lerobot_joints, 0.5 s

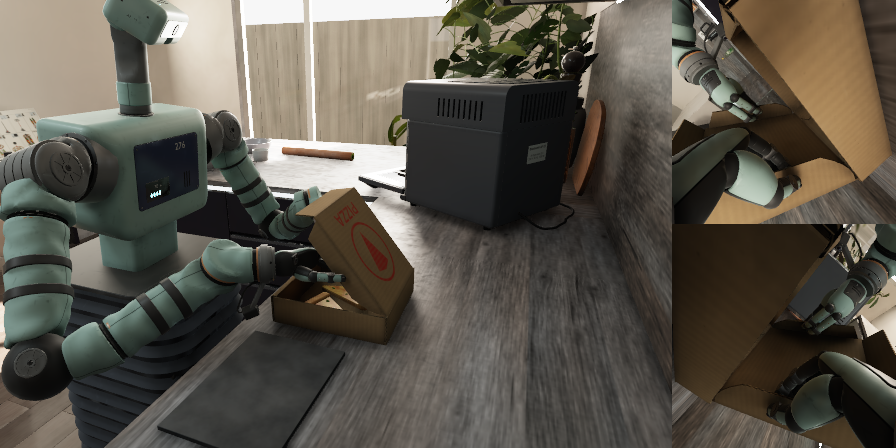R joints 25 37 -37 125 -4 -43 -15, 513 -96 110, 98 -13 -11, 15 98 13, 0, tips 13 33 104, 17 44 104, 4 45 103. L joints 19 22 -24 123 25 -43 -61, 515 77 110, 99 4 -10, -5 100 -2, 0, tips 16 -36 102, 17 -47 104, 4 -44 103. Torso joints 272. Base. Camera 763 -748 456, -35 87 -34, 93 37 -1
{"right_j1.pos": 25.1, "right_j2.pos": 37.2, "right_j3.pos": -37.2, "right_j4.pos": 124.9, "right_j5.pos": -4.0, "right_j6.pos": -42.7, "right_j7.pos": -15.1, "right_grip.pos": 0, "right_thumb_x.pos": 13.3, "right_thumb_y.pos": 33.3, "right_thumb_z.pos": 103.7, "right_index_x.pos": 17.2, "right_index_y.pos": 44.2, "right_index_z.pos": 103.6, "right_middle_x.pos": 3.9, "right_middle_y.pos": 44.8, "right_middle_z.pos": 103.1, "left_j1.pos": 18.9, "left_j2.pos": 21.7, "left_j3.pos": -24.4, "left_j4.pos": 123.0, "left_j5.pos": 25.4, "left_j6.pos": -43.1, "left_j7.pos": -61.3, "left_grip.pos": 0, "left_thumb_x.pos": 16.1, "left_thumb_y.pos": -35.7, "left_thumb_z.pos": 102.4, "left_index_x.pos": 16.8, "left_index_y.pos": -47.0, "left_index_z.pos": 104.4, "left_middle_x.pos": 4.3, "left_middle_y.pos": -44.1, "left_middle_z.pos": 103.1, "t1.pos": 272.2, "forward.pos": 0.0, "left.pos": 0.0, "turn_left.pos": 0.0}

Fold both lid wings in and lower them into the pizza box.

{"right_j1.pos": 32.4, "right_j2.pos": 54.8, "right_j3.pos": -47.1, "right_j4.pos": 124.7, "right_j5.pos": 2.9, "right_j6.pos": -29.6, "right_j7.pos": -22.7, "right_grip.pos": 0, "right_thumb_x.pos": 15.1, "right_thumb_y.pos": 48.9, "right_thumb_z.pos": 97.4, "right_index_x.pos": 16.9, "right_index_y.pos": 36.6, "right_index_z.pos": 99.8, "right_middle_x.pos": 3.9, "right_middle_y.pos": 44.8, "right_middle_z.pos": 104.1, "left_j1.pos": 19.5, "left_j2.pos": 32.0, "left_j3.pos": -28.6, "left_j4.pos": 123.5, "left_j5.pos": 30.8, "left_j6.pos": -38.8, "left_j7.pos": -65.7, "left_grip.pos": 0, "left_thumb_x.pos": 17.7, "left_thumb_y.pos": -50.7, "left_thumb_z.pos": 95.4, "left_index_x.pos": 16.6, "left_index_y.pos": -40.3, "left_index_z.pos": 102.2, "left_middle_x.pos": 4.3, "left_middle_y.pos": -42.6, "left_middle_z.pos": 101.9, "t1.pos": 272.1, "forward.pos": -0.2, "left.pos": -0.1, "turn_left.pos": 0.0}
